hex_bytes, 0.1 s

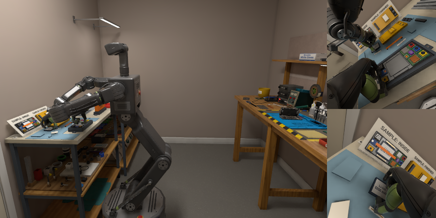R -832 510 1397, 1 100 0, -99 1 14, 33, tips 15 14 109, 15 80 110, 7 43 74, -10 40 66, -21 39 60. L -602 476 1383, 1 100 0, 100 0 -6, 10, tips 17 -29 107, 18 -64 108, 6 -44 74, -10 -40 66, -22 -39 59. Base. Camera 518, 0 25 97, 100 1 0

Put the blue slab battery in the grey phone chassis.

7FB80781B7F4801800A9E8078217ED8067DF7F380080080080080080080080080075A7E7739800800800E41800800800800800800800800800800800800800800800800800800
